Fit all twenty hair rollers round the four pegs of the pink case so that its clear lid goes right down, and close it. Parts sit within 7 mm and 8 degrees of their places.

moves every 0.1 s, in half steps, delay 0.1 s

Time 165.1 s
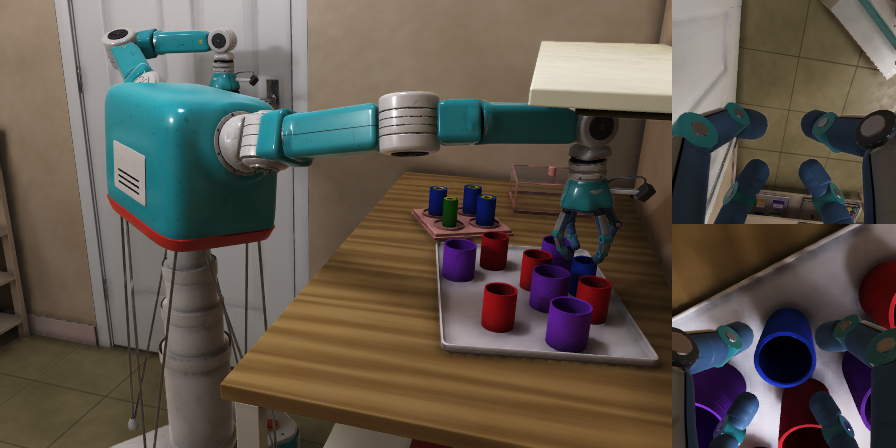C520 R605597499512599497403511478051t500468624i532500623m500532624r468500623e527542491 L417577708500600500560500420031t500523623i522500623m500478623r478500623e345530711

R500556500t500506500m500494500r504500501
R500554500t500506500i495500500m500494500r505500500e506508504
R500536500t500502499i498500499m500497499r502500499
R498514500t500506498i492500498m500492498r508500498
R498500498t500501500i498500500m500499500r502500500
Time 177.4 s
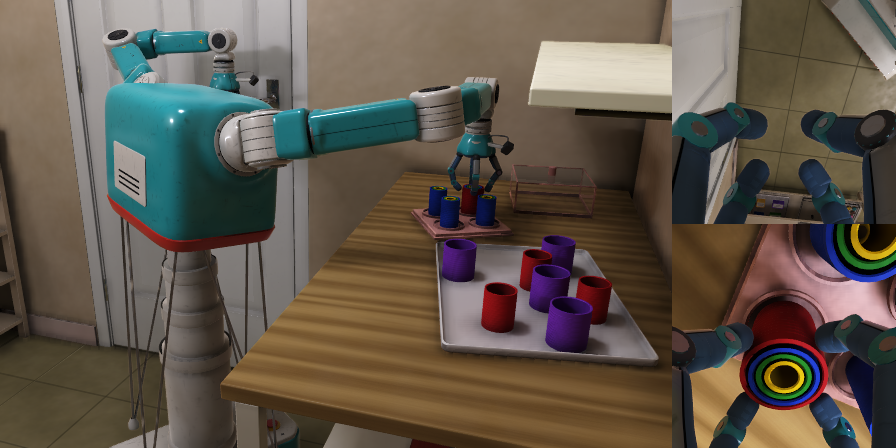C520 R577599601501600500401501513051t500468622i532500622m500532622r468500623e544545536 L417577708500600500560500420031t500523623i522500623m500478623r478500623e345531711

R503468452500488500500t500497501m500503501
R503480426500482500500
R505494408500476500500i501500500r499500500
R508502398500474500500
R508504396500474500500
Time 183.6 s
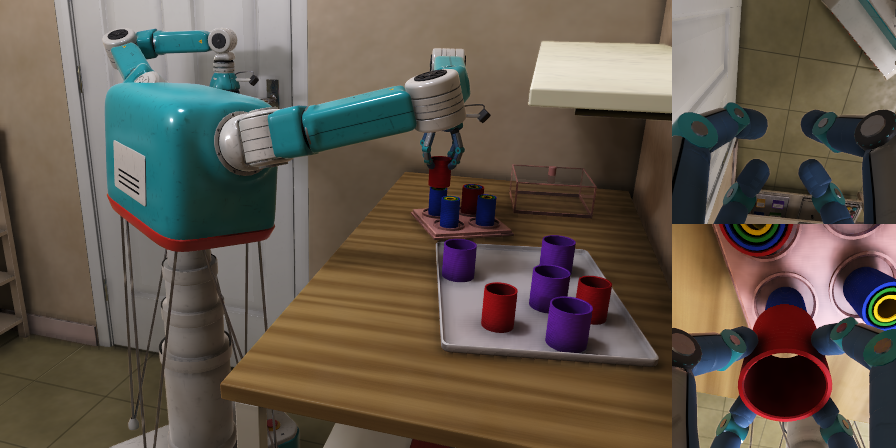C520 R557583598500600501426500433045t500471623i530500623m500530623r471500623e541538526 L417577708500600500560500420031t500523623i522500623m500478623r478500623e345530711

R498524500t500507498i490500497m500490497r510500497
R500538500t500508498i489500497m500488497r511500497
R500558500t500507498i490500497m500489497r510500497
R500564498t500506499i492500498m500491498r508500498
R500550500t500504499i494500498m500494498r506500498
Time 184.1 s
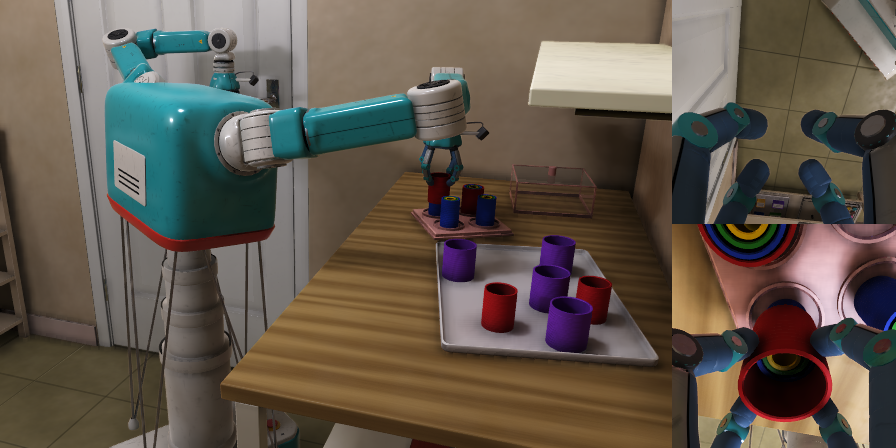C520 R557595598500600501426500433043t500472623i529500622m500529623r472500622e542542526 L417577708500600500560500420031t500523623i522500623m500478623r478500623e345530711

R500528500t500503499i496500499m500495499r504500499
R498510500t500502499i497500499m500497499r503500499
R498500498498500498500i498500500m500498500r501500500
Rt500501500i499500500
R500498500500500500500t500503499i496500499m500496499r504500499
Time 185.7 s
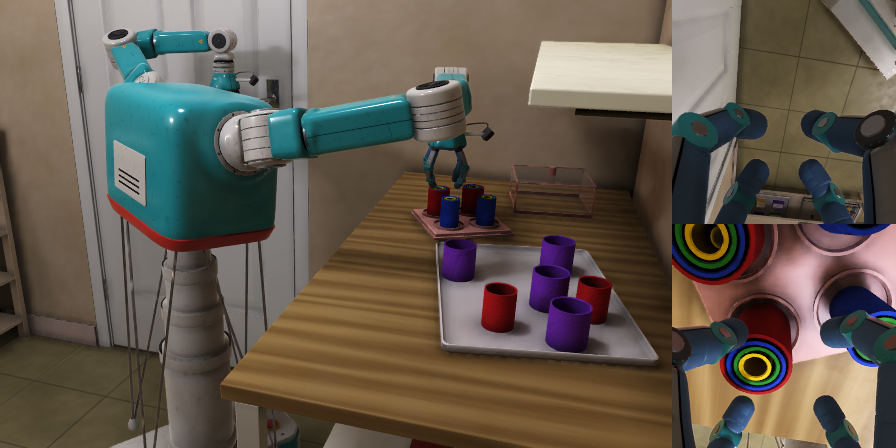C520 R559593593501600500425501434058t500464623i536500623m500536623r464500623e541542520 L417577708500600500560500420031t500523623i522500623m500478623r478500623e345530711

R534502393498514496500e465488423
R534502393498512496500e463490429
R534502395500512496500
R534502395500514496500
R534502395498514496500
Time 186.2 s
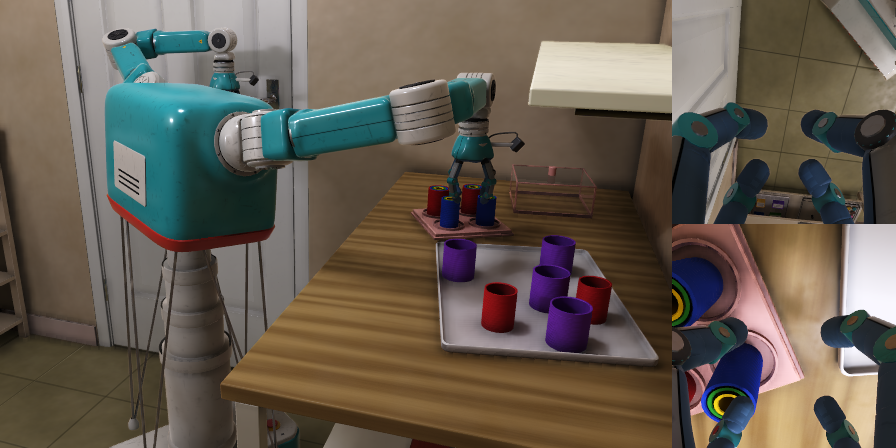C520 R570593563505600499417503445059t500464623i536500623m500536623r464500623e532539499 L417577708500600500560500420031t500523623i522500623m500478623r478500623e345531711

R534502395498514496500
R536502395500512496500
R536502393500512496500
R534502393498514496500
R534502395498514496500
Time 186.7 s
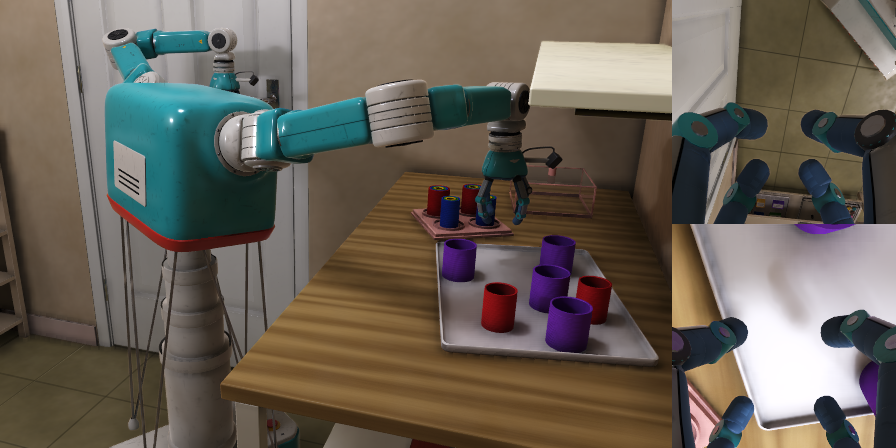C520 R580594534508600498411506455059t500464623i536500623m500536623r464500623e522538487 L417577708500600500560500420031t500523623i522500623m500478623r478500623e345531711

R534502395500514496500
R534502395500514496500
R534502395498512496500
R536502397498512496500
R536502395498514496500
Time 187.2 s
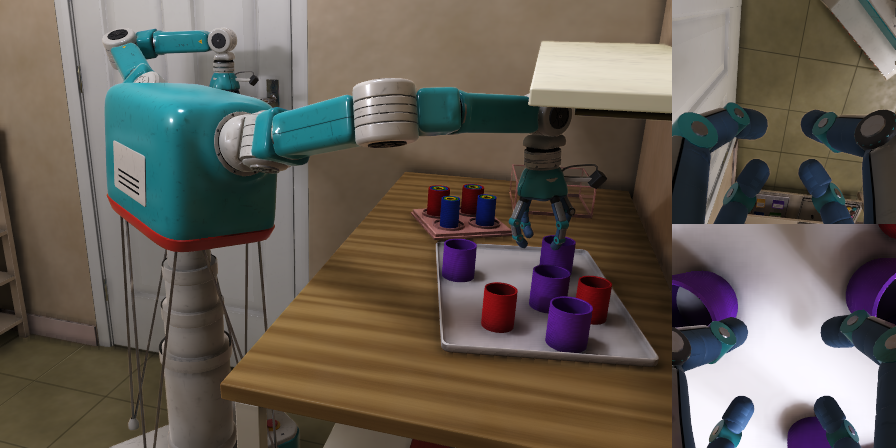C520 R590595506511599496406508467059t500464623i536500623m500536623r464500623e517537482 L417577708500600500560500420031t500523623i522500623m500478623r478500623e345531711

R534502401498514496500
R531500407500514494500
R525500426500512496500
R517500448498508496500
R510500472498506498500
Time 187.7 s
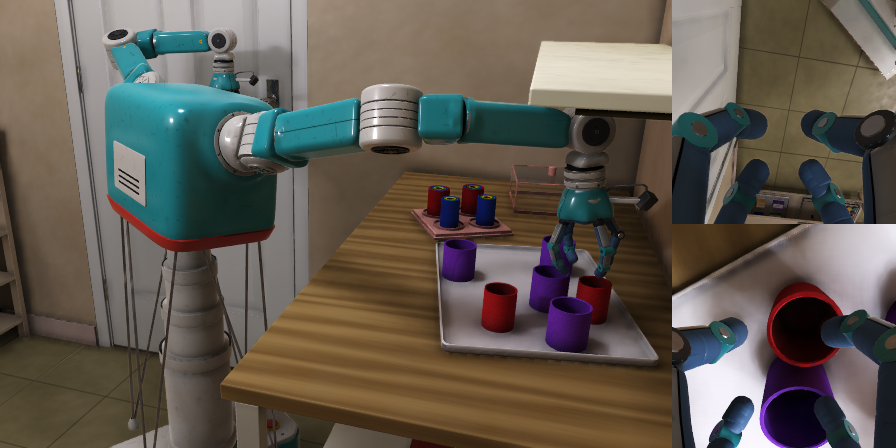C520 R599596482513599494403511478059t500464623i536500623m500536623r464500623e520540484 L417577708500600500560500420031t500523623i522500623m500478623r478500623e345531711

R504498488
hold
hold
R500528498t500504500i497500500m500496500r504500500
R502556498i496500500m500495500
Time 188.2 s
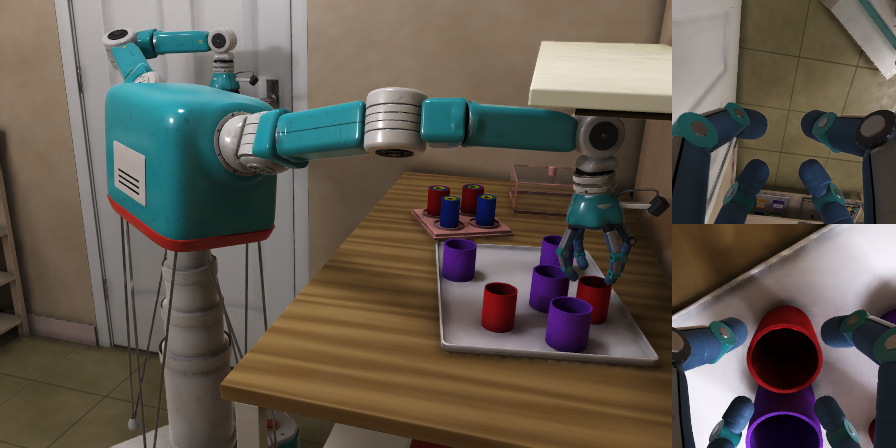C520 R601597477514599492402512481059t500464623i536500623m500536623r464500623e521541485 L417577708500600500560500420031t500523623i522500623m500478623r478500623e345531711

R502556498t500504500r504500500
R500536500t500504500i496500500m500496500r504500500
R498514500t500501500i499500500m500498500r501500500
R498500500t500504499i493500499m500493498r507500499
R500482498t500501500i499500500m500499500r501500500
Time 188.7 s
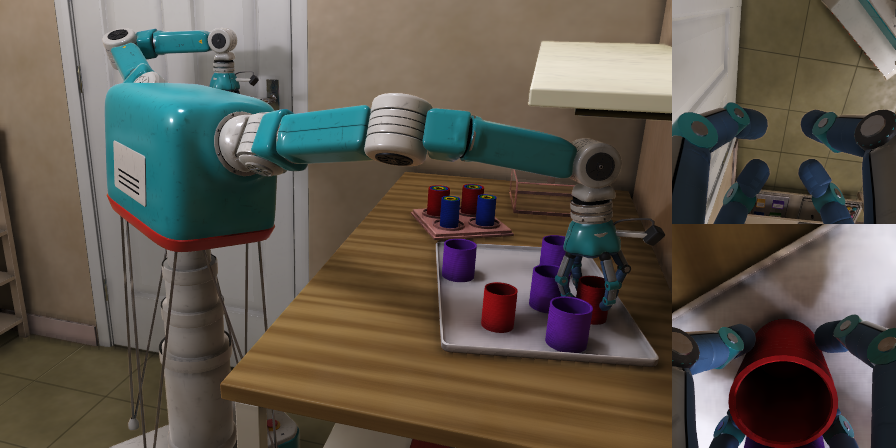C520 R601608477514599492402512481048t500469623i532500623m500531623r469500623e522544485 L417577708500600500560500420031t500523623i522500623m500478623r478500623e345531711

R500464498t500504499i495500499m500494499r505500499
R498442498t500507498i491500497m500490497r510500497
R496428500t500509497i488500496m500487496r512500496
R496436506500498500500i489500497
R492454518500494500500i490500497
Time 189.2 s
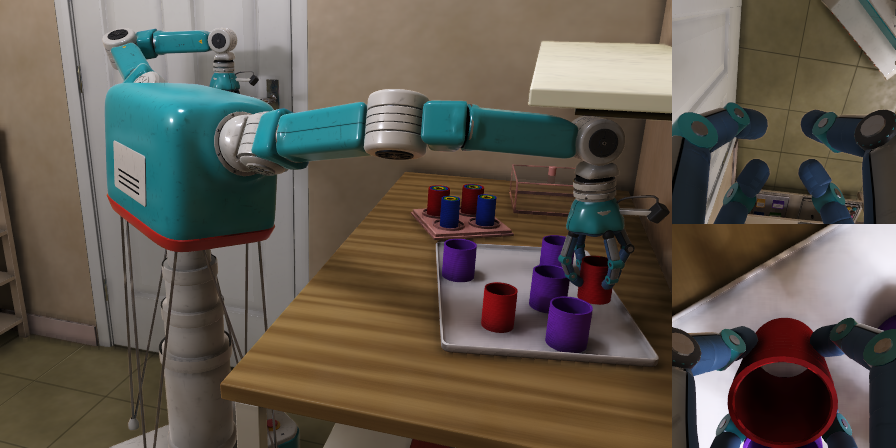C520 R601597476514599492402512482044t500471622i529500622m500529623r471500622e521541485 L417577708500600500560500420031t500523623i522500623m500478623r478500623e345531711

R483474542500490500500
R473486566500488500500
R465494587500488500500
R462498599500488500500
R458498605502488502500
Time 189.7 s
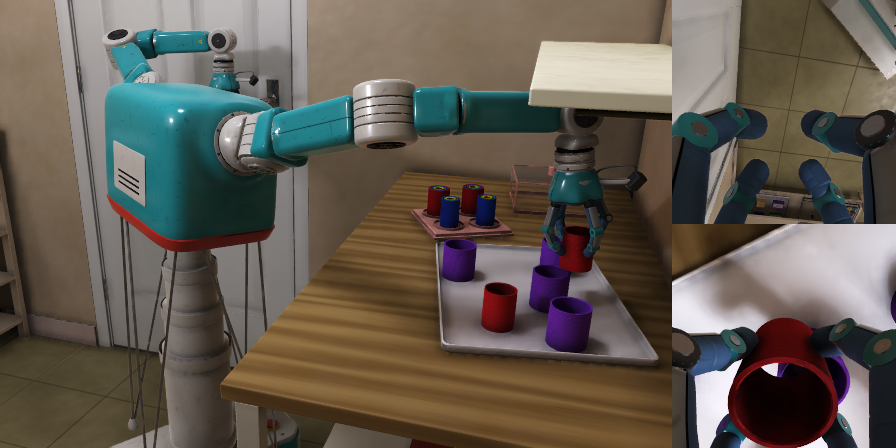C520 R596591490515599493405512473044t500471622i529500622m500528622r471500622e516537482 L417577708500600500560500420031t500523623i522500623m500478623r478500623e345531711

R458498605502488502500
R460498603500490502500
R460498605500488500500
R460498605500488500500
R458494601500488502500
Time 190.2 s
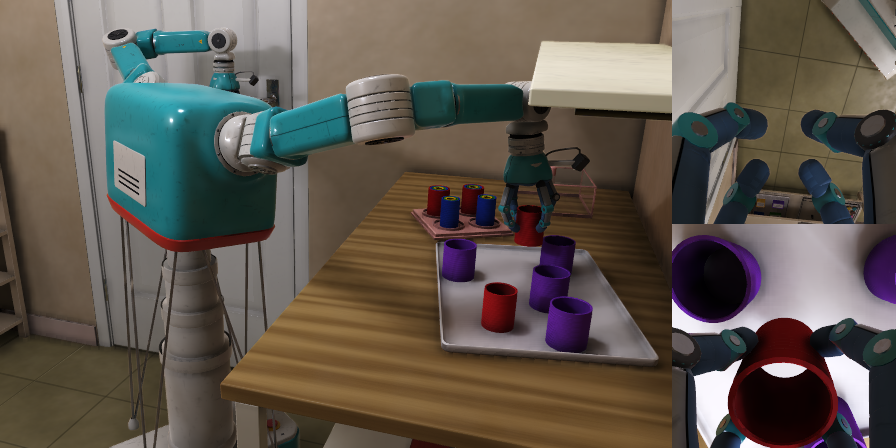C520 R584591519515599495408512463044t500471622i529500622m500528622r471500622e515536481 L417577708500600500560500420031t500523623i522500623m500478623r478500623e345531711

R454480597502488502500e520498520
R451468593502488500500
R454472599500488500500
R460488601500488502500
R466496605500488502500
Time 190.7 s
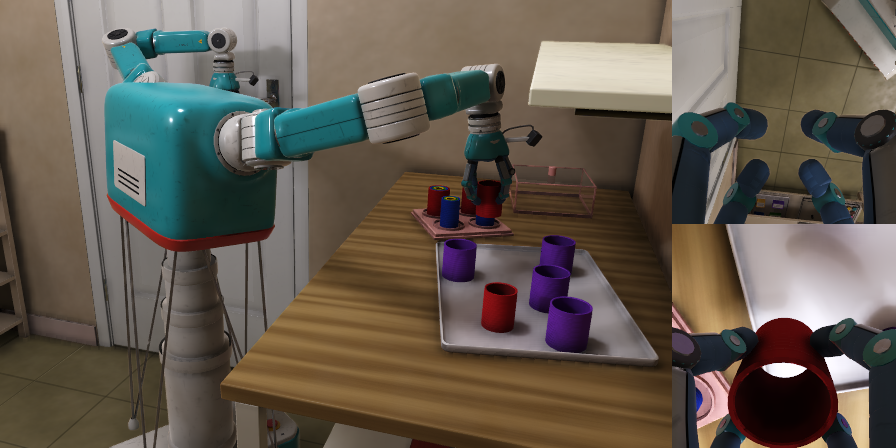C520 R573586542515599497412512454044t500471622i529500622m500528622r471500622e522536487 L417577708500600500560500420031t500523623i522500623m500478623r478500623e345530711

R466498605500488500500
R466500599500488500500
R469502587502488500500e535500557
R479504562502490500500
R487504540500494500500
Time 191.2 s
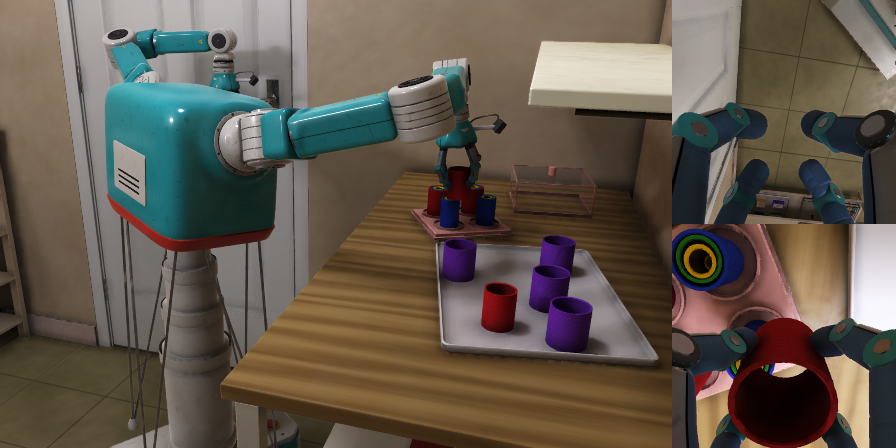C520 R563586570515599498418511444044t500471622i529500622m500528622r471500622e533538503 L417577708500600500560500420031t500523623i522500623m500478623r478500623e345530711

R492502518500496502500
hold
hold
hold
R500504500
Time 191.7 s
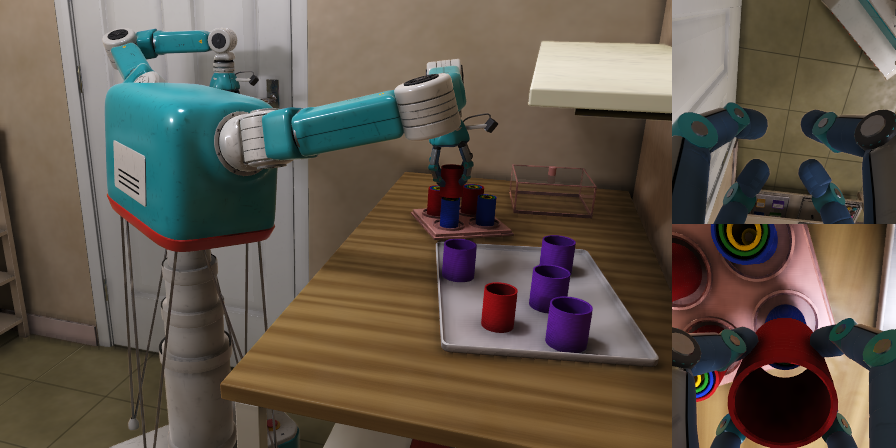C520 R560587578514599500420511440044t500471622i529500622m500528622r471500622e535538507 L417577708500600500560500420031t500523623i522500623m500478623r478500623e345530711

R500512500
R498520498
R498530498
R500548498
R500564500
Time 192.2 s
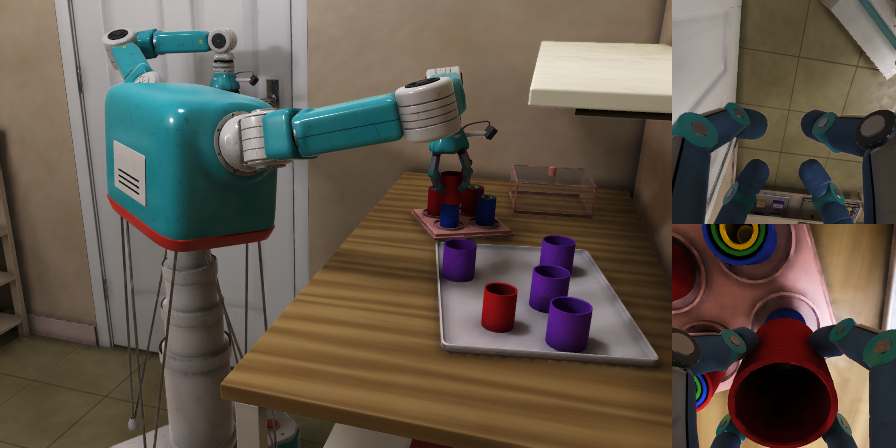C520 R560592578514599500420511440044t500471622i529500622m500528622r471500622e536540507 L417577708500600500560500420031t500523623i522500623m500478623r478500623e345530711

R498558500500500498500
R498540498
R500518498
hold
hold
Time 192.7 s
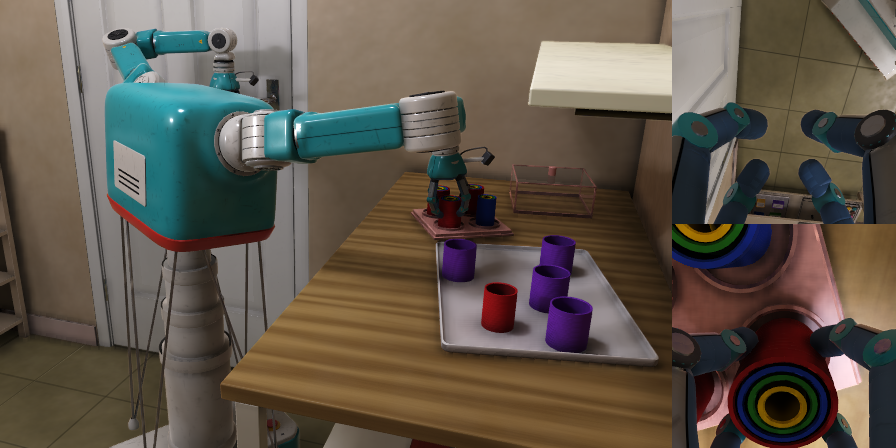C520 R560605578515599499421511440044t500471622i529500622m500528622r471500622e537544507 L417577708500600500560500420031t500523623i522500623m500478623r478500623e345530711

R498498500t500506499i493500498m500491497r508500498
R498496500t500502499i497500499m500497499r503500499
R498494500t500499500i501500500m500501500r499500500
R500490500t500498500i502500500m500502500r498500500
R500478500t500497500i503500500m500503500r497500500
R498464498t500496500i504500500m500504500r496500500
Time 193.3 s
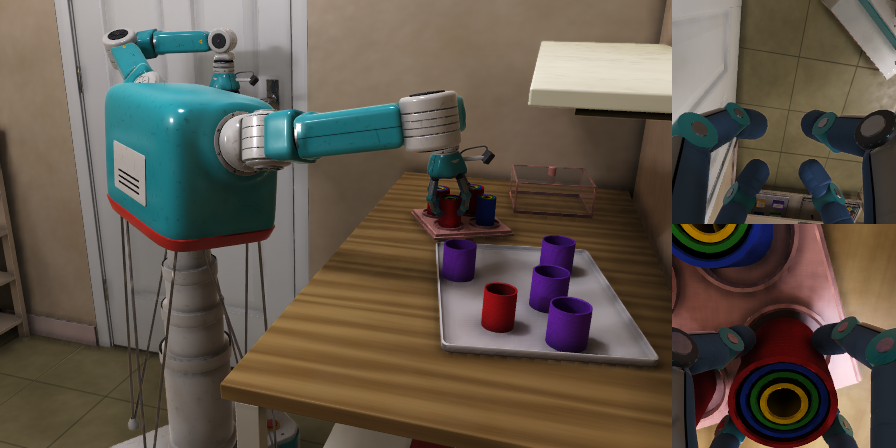C520 R560604578515599500421511440048t500469623i531500622m500530623r469500622e537544507 L417577708500600500560500420031t500523623i522500623m500478623r478500623e345531711

R498446494t500496500i504500500m500505500r495500500
R500436486t500496500i504500500
R499448460500496504500i503500501m500503501r497500501
R499468430498490508500
R500484406498486510500t500499501
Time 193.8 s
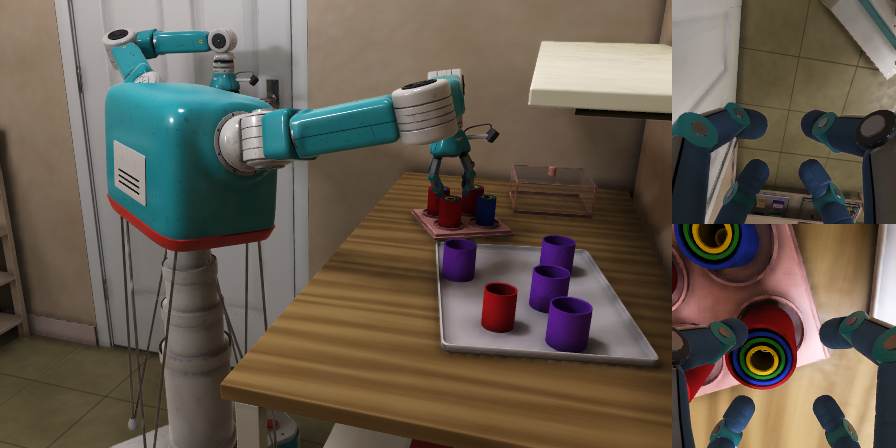C520 R560591572513599500422510439059t500464623i536500623m500536623r464500623e534540503 L417577708500600500560500420031t500523623i522500623m500478623r478500623e345530711

R500494394498482512500m500501500
R500498388498480514500
R500498388496480514500
R500498388496480514500
R500500388498480514500
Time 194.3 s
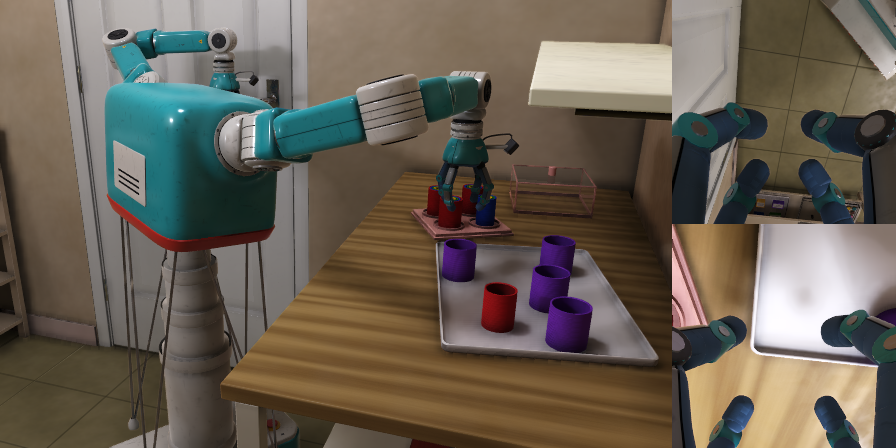C520 R561590543502600498433500426060t500463623i537500623m500537623r463500623e520536485 L417577708500600500560500420031t500523623i522500623m500478623r478500623e345530711

R500500388498480514500
R500500388496478514500
R500500390496478514500
R502502388496480514500e470498482
R502504388498480512500
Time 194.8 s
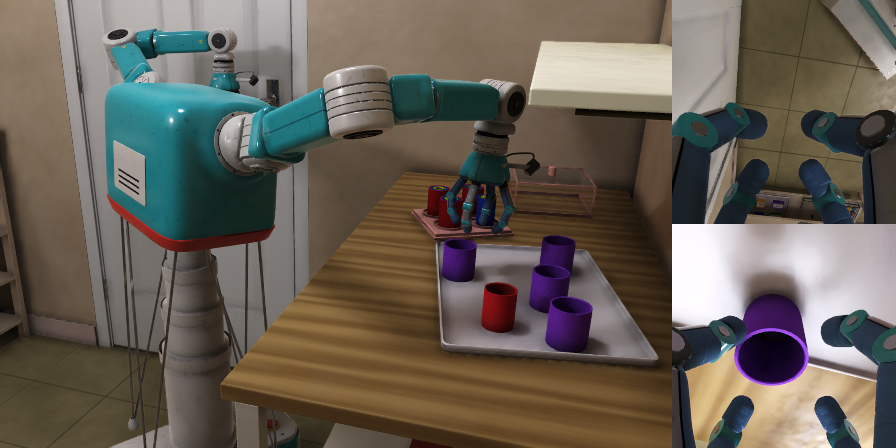C520 R562591512489599494449489415061t500463623i537500623m500537623r463500623e507532477 L417577708500600500560500420031t500523623i522500623m500478623r478500623e345530711

R500508390498478512500
R500510390496478514500
R502510392496480514500
R502510398496480512500
R501508408496480512500
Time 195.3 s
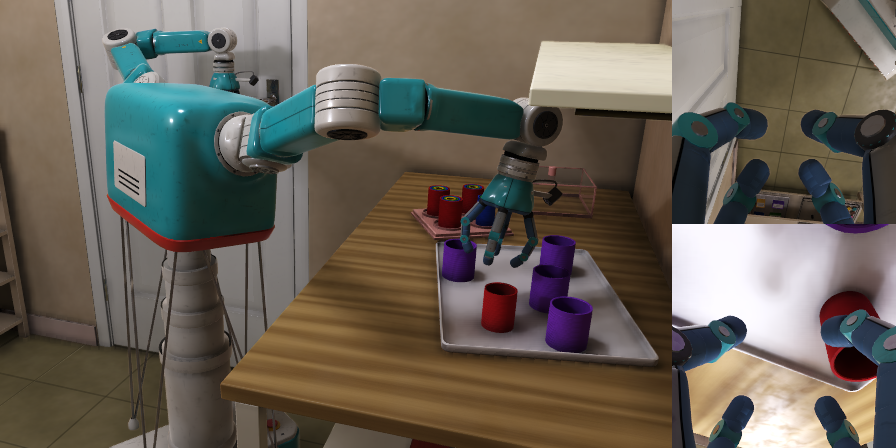C520 R563594482478597489467482407061t500463623i537500623m500537623r463500623e503532474 L417577708500600500560500420031t500523623i522500623m500478623r478500623e345531711

R499504432498482510500
R499504458498486508500
R502500480
hold
R500498498500500500500
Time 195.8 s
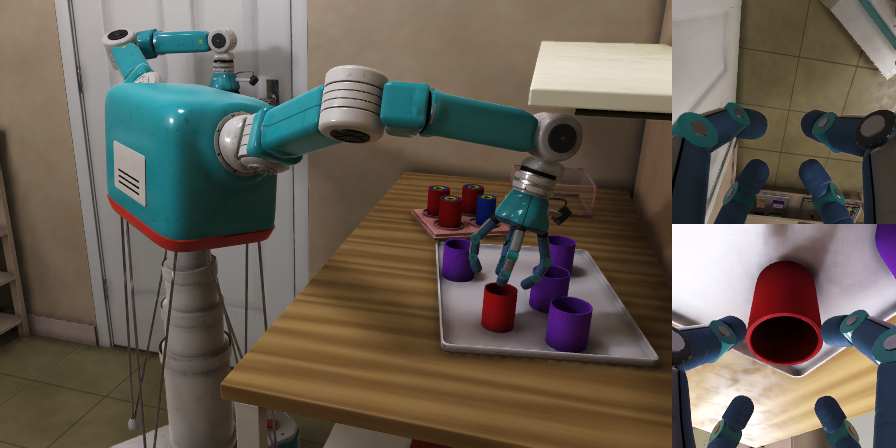C520 R563595468473595484480478405061t500463623i537500623m500537623r463500623e505533475 L417577708500600500560500420031t500523623i522500623m500478623r478500623e345531711

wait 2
R500510502
R500526502
R500544500
R502552502
R502546502
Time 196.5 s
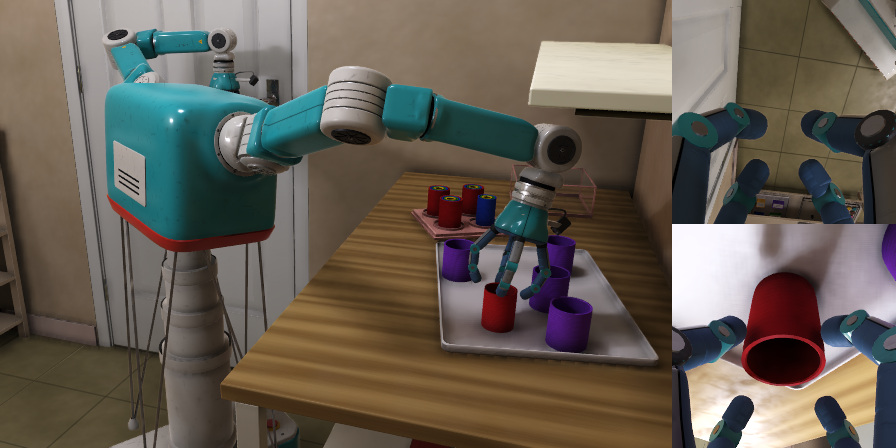C520 R563599469473595484480478405061t500463623i537500623m500537623r463500623e506534476 L417577708500600500560500420031t500523623i522500623m500478623r478500623e345531711

R500532500
R498516500
hold
hold
hold
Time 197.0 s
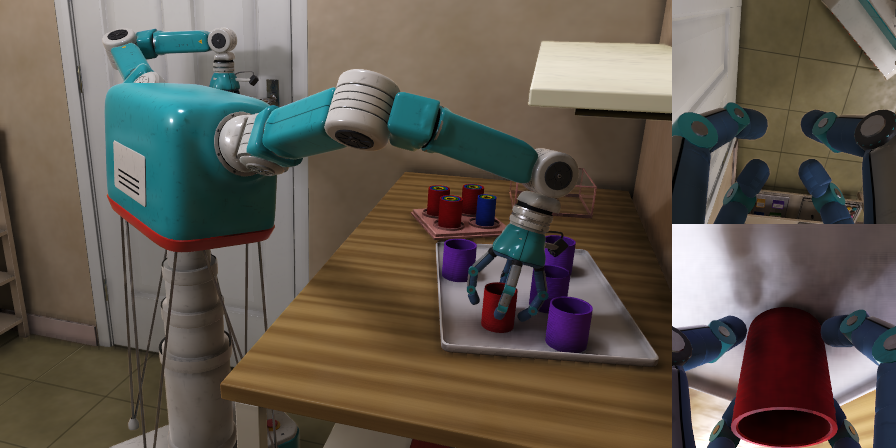C520 R563609469473595484480478405061t500463623i537500623m500537623r463500623e508535476 L417577708500600500560500420031t500523623i522500623m500478623r478500623e345531711

R500502498t500506500i495500500m500494500r505500500
R500506498
R500506500t500506500i495500500r506500500
Rt500503499m500497499r504500499
Rt500506498i492500498m500491498r509500498
R500494498t500501500i498500500m500498500r501500500
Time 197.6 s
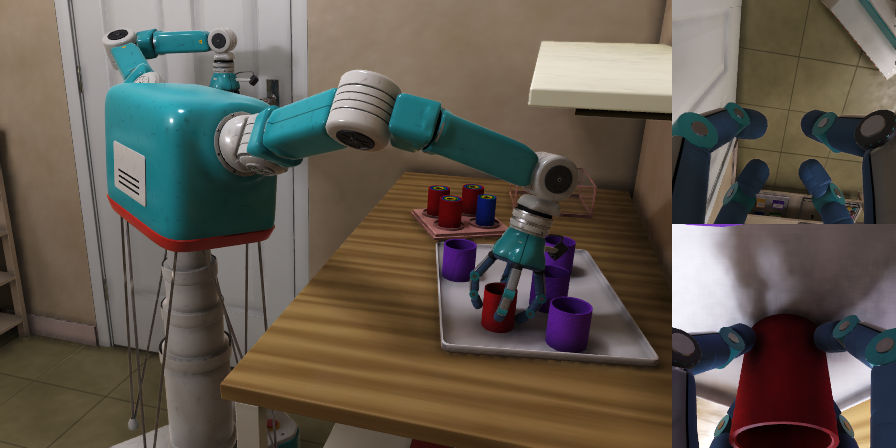C520 R563610469473595484480478405049t500469623i532500623m500532623r469500623e509535477 L417577708500600500560500420031t500523623i522500623m500478623r478500623e345531711

R500480498t500503499i496500499m500497499r503500499
R498462500t500506499i491500498m500492498r508500498
R498440500t500509497i487500496m500487496r513500496
R498426502i489500497m500489497r511500497
R492432508t500506498i491500497m500491497r508500497
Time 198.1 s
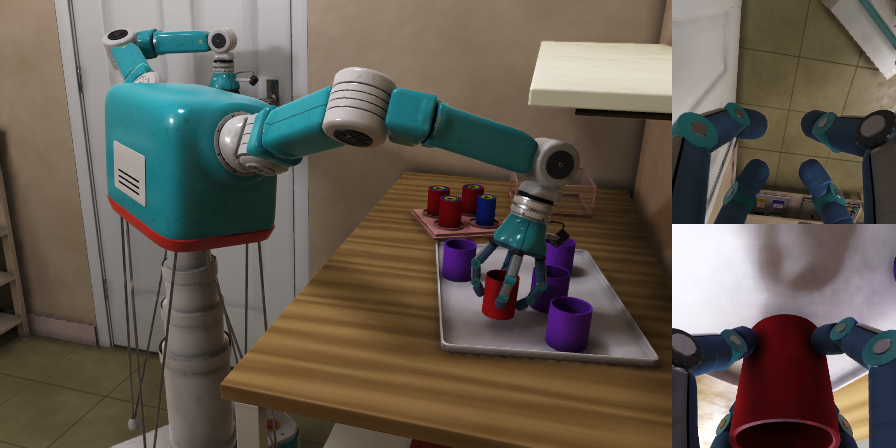C520 R563605469473595484480478405045t500471623i530500623m500530623r471500623e507534476 L417577708500600500560500420031t500523623i522500623m500478623r478500623e345531711

R484448520t500504499i494500498m500494498r506500498e480498488
R469470545t500503499i496500499m500496499r504500499e472496484
R455488569t500502499
R441494585r504500499
R440496593t500504499i494500499m500494499r505500499
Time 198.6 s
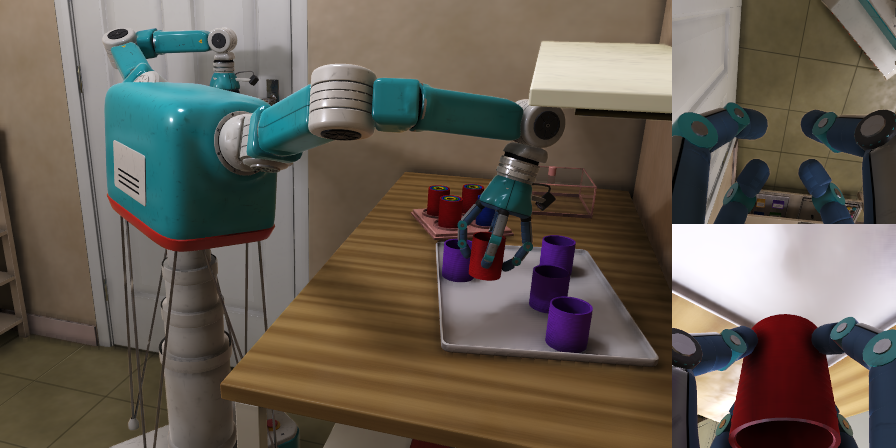C520 R557591478473595484480478405046t500471623i530500623m500530623r471500623e500532473 L417577708500600500560500420031t500523623i522500623m500478623r478500623e345530711

R452490595t500506498i491500497m500491497r508500497
R472486596t500508498i489500497m500489497r510500497
R502486598t500507498i490500497m500490497
R530490604m500491497
R544494603500500500500t500506499i492500498m500492498r508500498
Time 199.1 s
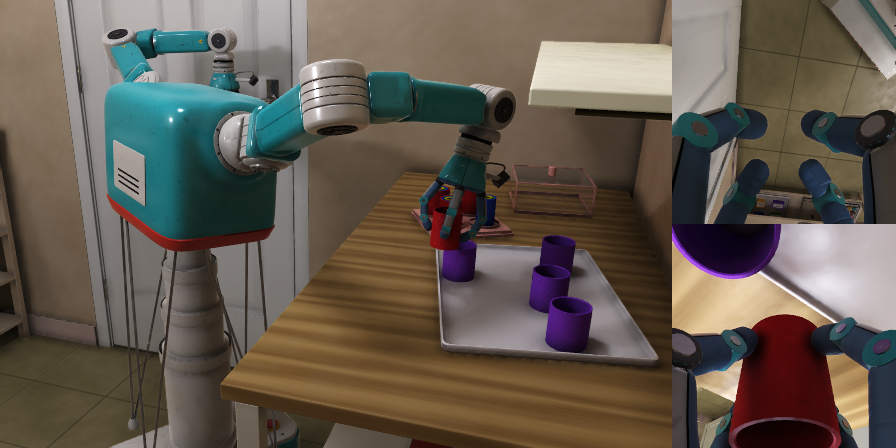C520 R547589504473595484480478405045t500471623i530500623m500529623r471500622e500531473 L417577708500600500560500420031t500523623i522500623m500478623r478500623e345530711

R548498603502500498500t500505499m500493498r507500498
R548498601i493500498
R548496603t500504499i495500498m500495499r505500499
R548496603t500502499i496500499m500497499r503500499
R548498603i497500499m500498500r502500500e569520581
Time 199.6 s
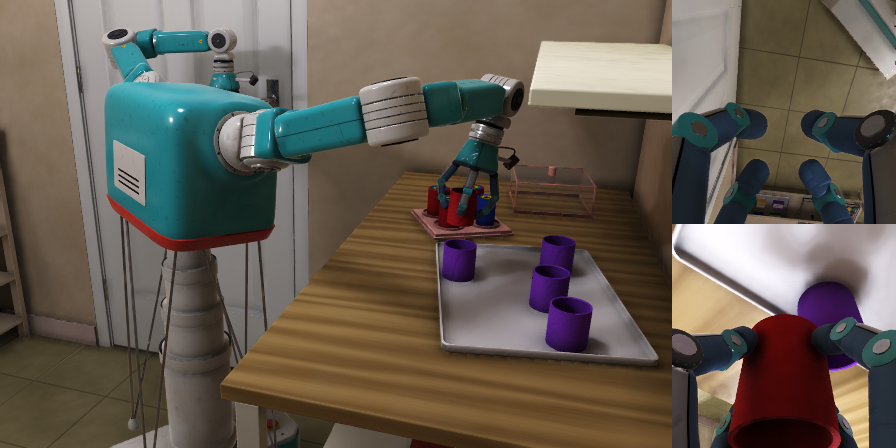C520 R558589530474595485479479404045t500471623i530500623m500529623r471500622e523538488 L417577708500600500560500420031t500523623i522500623m500478623r478500623e345530711

R548498601500500498500t500501500i498500500r502500500e561514587
R546496601t500503499i495500499m500496499r504500499e556514593
R546498601t500505499i493500498m500493498r507500498e548518597
R546498601i494500498m500494498r506500498e540504607
R544496595502500498500t500504499m500495499e528498604
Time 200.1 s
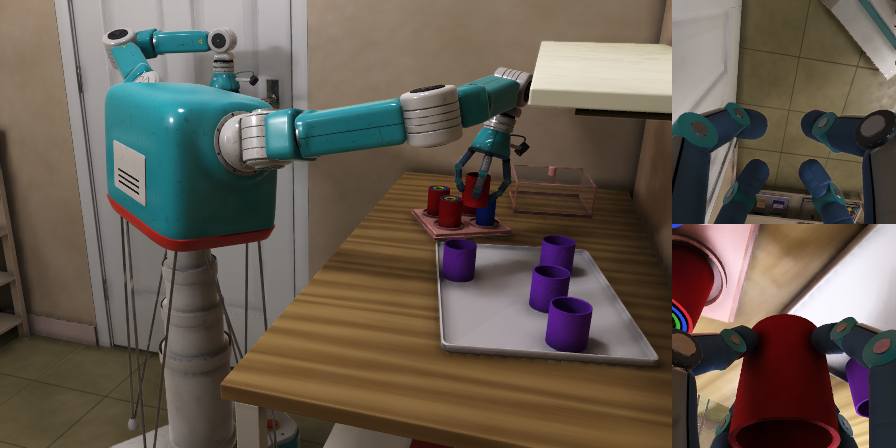C520 R572589561474595485479479404046t500471623i530500623m500530623r471500623e539543513 L417577708500600500560500420031t500523623i522500623m500478623r478500623e345530711

R537496585t500503499i496500499m500496499r504500499e518494598
R527498562t500502499i497500499m500497499r503500499e509492578
R519496542r502500499e503496554
R508496520e500500526
R502498504t500505498i493500498m500493498r507500498
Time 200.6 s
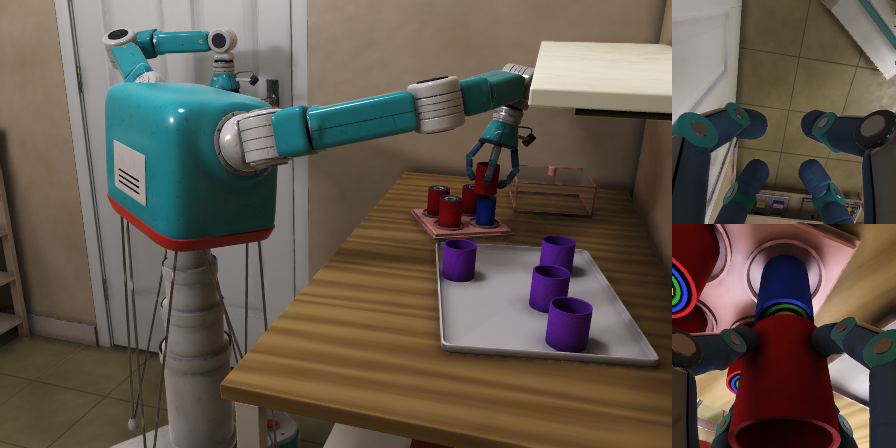C520 R580589581475596485479480404046t500471623i530500623m500530623r470500623e543541536 L417577708500600500560500420031t500523623i522500623m500478623r478500623e345530711

Rt500508498i489500497m500490497r511500497
Rt500509497i487500496m500488496r512500496
R498498498500500498500
R500500496502500496500i489499496m500489497r511499497
R500504492504500494500t500507498i490499497m500490498r509499498
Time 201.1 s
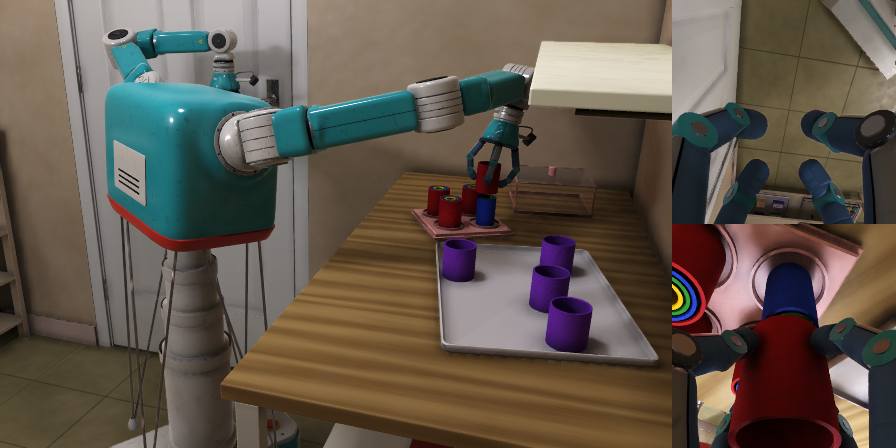C520 R581589582475596485479480404044t500471623i529500623m500529622r471500622e543541537 L417577708500600500560500420031t500523623i522500623m500478623r478500623e345530711

R500508494t500506498m500491498
R500512498i491499497r508499498
R500520500500500498500t500505499i492499498m500492498
R500530500i493499498m500493498r507499498
R500550498
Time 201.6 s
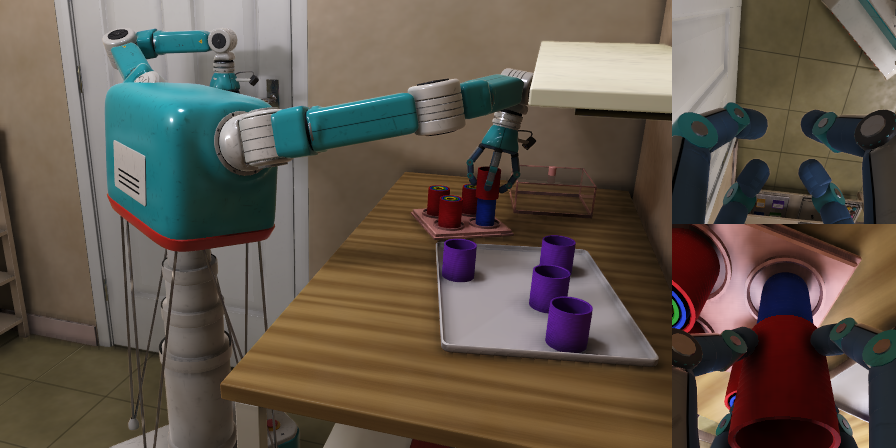C520 R581593581478597487478482404045t500471623i529500623m500529623r471500623e543543534 L417577708500600500560500420031t500523623i522500623m500478623r478500623e345530711

R500564500t500504499i494499499m500495499r505499499
R500558500t500503499i496499499m500496499r504499499
R500540500t500502499i497499499m500497499r503499499
R498518500m500498499r502499499
Rm500498500r502499500
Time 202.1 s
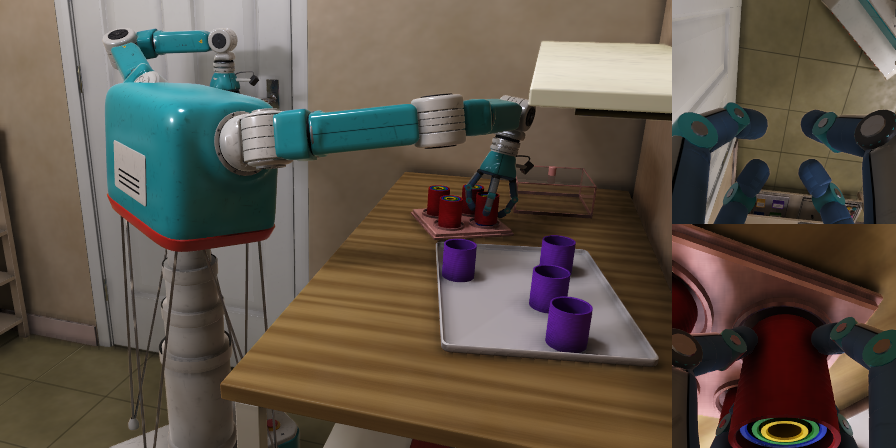C520 R581607581479597487478483404046t500471623i530500623m500530623r471500623e544549534 L417577708500600500560500420031t500523623i522500623m500478623r478500623e345530711

Rt500504499i494499499m500494499r506499499
Rt500508498i489499497m500488497r511499497
Rt500506498i491500497m500490497r509500497
Rt500502499i497500499m500497499r502500499
R500496498t500499500i501500500m500502500r498500500
R500494498t500497500i503500500m500503500r497500500
R500488500t500496500i504500500m500504500r496500500
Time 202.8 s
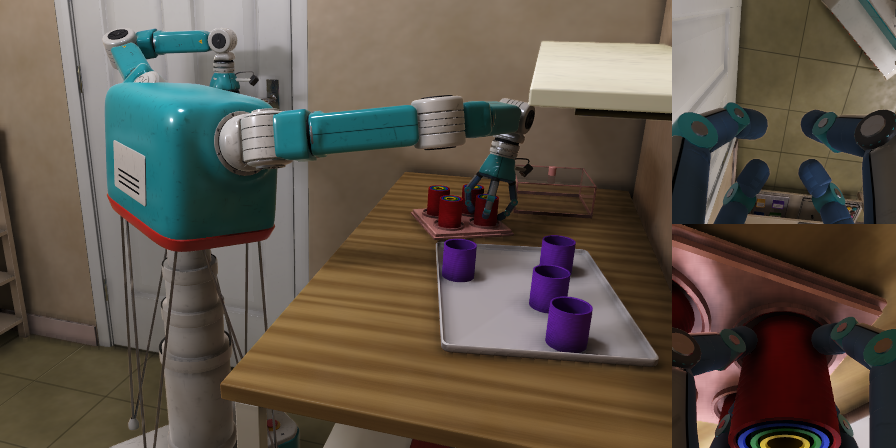C520 R581607581479597487478483404047t500470623i531500623m500531623r470500623e544549534 L417577708500600500560500420031t500523623i522500623m500478623r478500623e345530711

R498478500t500495500i505500500m500505500r495500500
R498466500t500491500i509500500m500509500r491500500
R498448498
R496434496
R490440480
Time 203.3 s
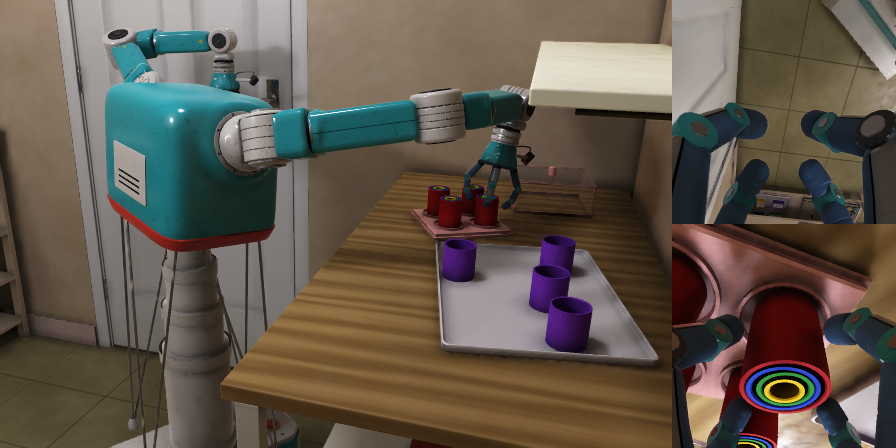C520 R581599581479597487478483404065t500461623i539500623m500540623r461500623e544546534 L417577708500600500560500420031t500523623i522500623m500478623r478500623e345530711

R481456458502500498500
R471474432502500496500
R463488413502500496500t500499500
R458496403502500496500
R458498401502500496500
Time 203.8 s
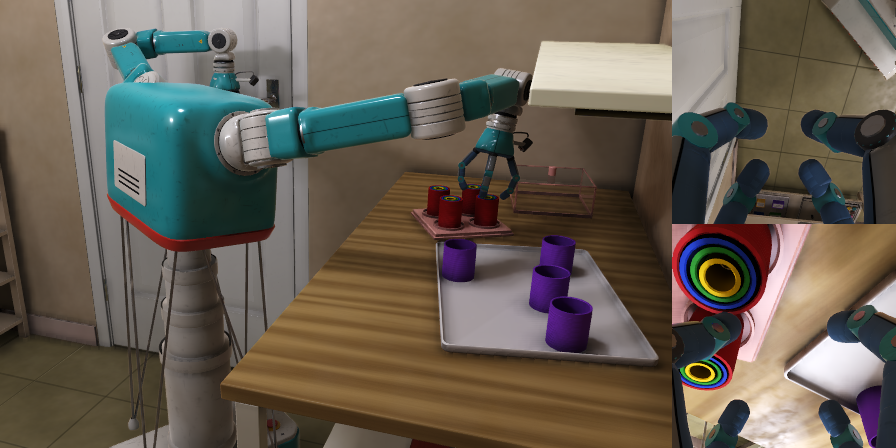C520 R575591565482598489478485404068t500459623i541500623m500541623r460500623e540540517 L417577708500600500560500420031t500523623i522500623m500478623r478500623e345530711

R456498403502500494500
R456498403502500494500
R456498401502500496500
R458498401502500496500
R458498403504500496500
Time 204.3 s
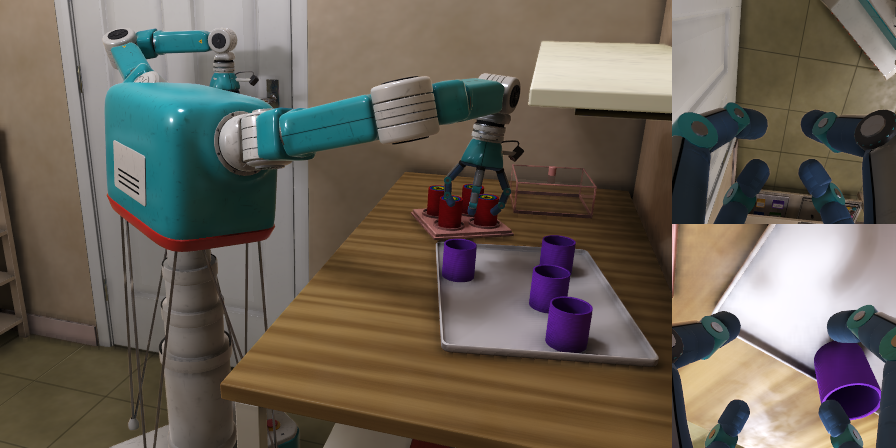C520 R564591538487599491477488403068t500459623i541500623m500541623r460500623e525537491 L417577708500600500560500420031t500523623i522500623m500478623r478500623e345530711

R460498407504500496500
R465498421502500496500
R471498438502500494500e439496463
R483506462502500494500
R492514482502500496500
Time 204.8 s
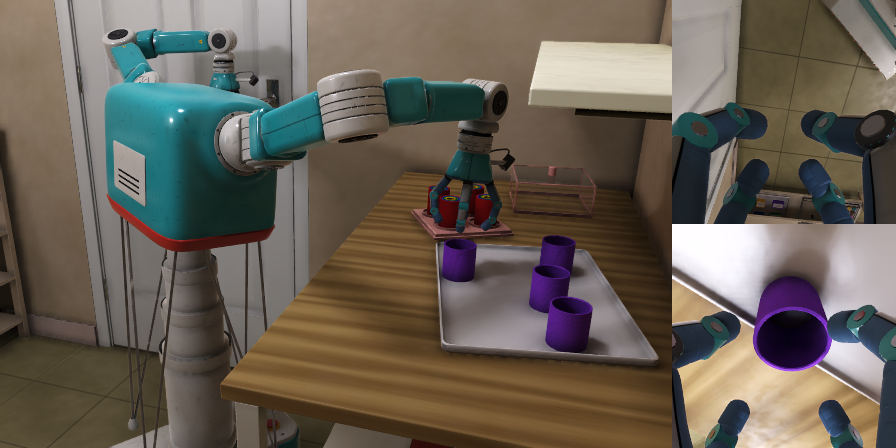C520 R556591517492599494477492403068t500459623i541500623m500541623r460500623e505533475 L417577708500600500560500420031t500523623i522500623m500478623r478500623e345530711

R498524494500500496500
R500528498
R500518500502500498500
hold
R498498500500500500500
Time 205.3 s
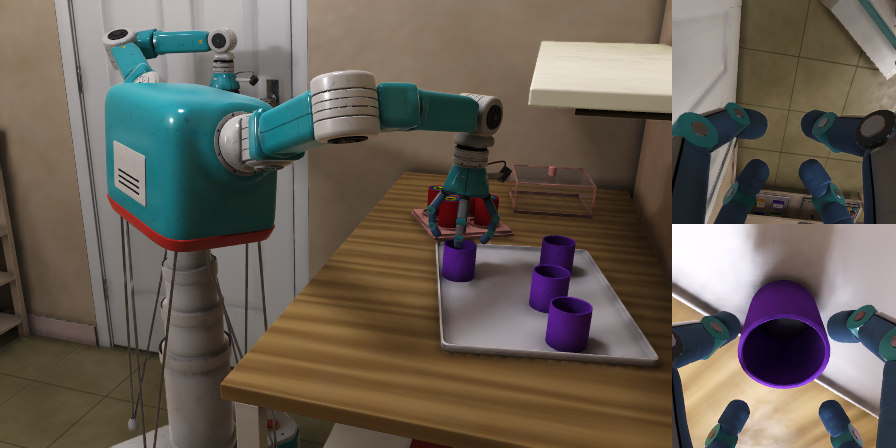C520 R555597516495600494477493403068t500459623i541500623m500541623r460500623e502534473 L417577708500600500560500420031t500523623i522500623m500478623r478500623e345531711

hold
R500500500t500504500i496500500m500496500r504500500
R502520500i495500500m500495500r505500500
R504540500t500505500
R502534500t500504500i496500500m500496500r504500500
R500516500i495500500m500495500r505500500
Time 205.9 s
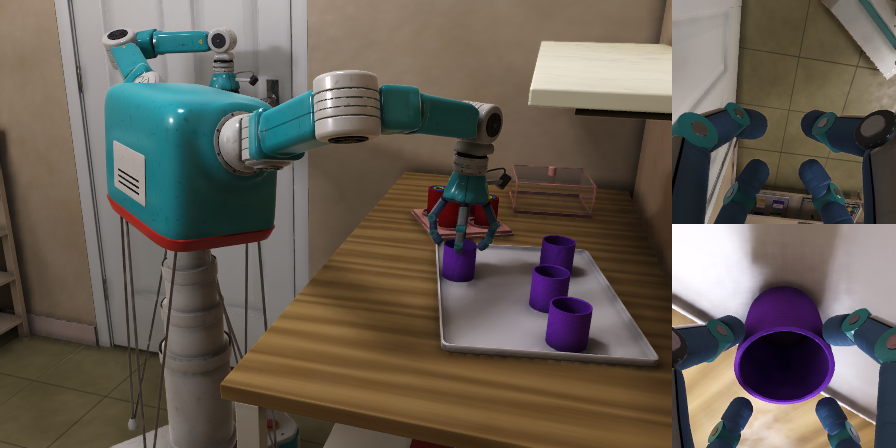C520 R556601516494600494477493403061t500463623i537500623m500537623r463500623e503534474 L417577708500600500560500420031t500523623i522500623m500478623r478500623e345531711

Ri498500500m500498500r502500500
R500496498t500503500i496500500m500496500r504500500
R500482498t500506499i491500498m500491498r509500498
R500464500t500509498i487500496m500486496r513500496
R498440500t500507498i490500497m500490497r510500497
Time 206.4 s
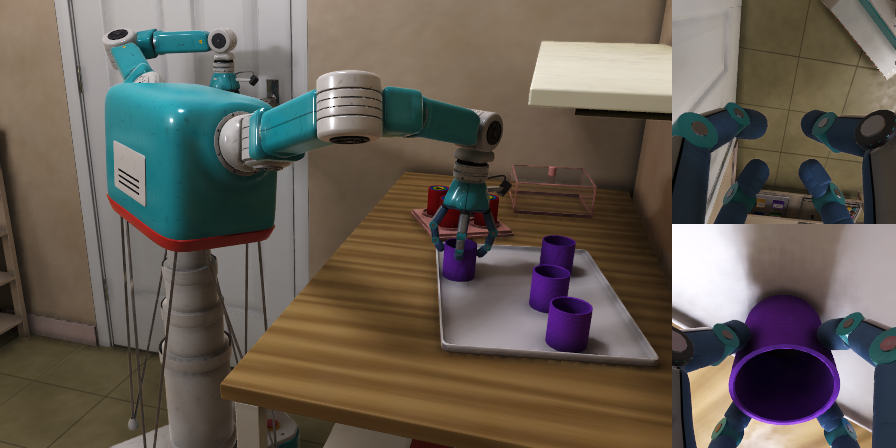C520 R556602516494600494477493403054t500466623i534500623m500534623r466500623e503534474 L417577708500600500560500420031t500523623i522500623m500478623r478500623e345531711

R498422502t500504499i493500498m500494498r507500498
R502422512t500502499i496500499m500496499r504500499
R508434530t500501500i497500500m500497500r503500500
R515456556500502500500i498500500m500498500r502500500
R521474578t500503499i496500499m500496499r504500499
